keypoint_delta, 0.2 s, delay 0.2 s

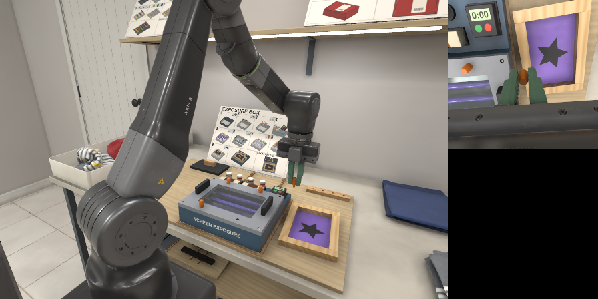R 213 332 644, 0 100 0, 87 0 -50, 13. Base. Camera 1286, 0 34 94, 100 0 0

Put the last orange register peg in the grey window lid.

R415499453503501497495501501 B500500500
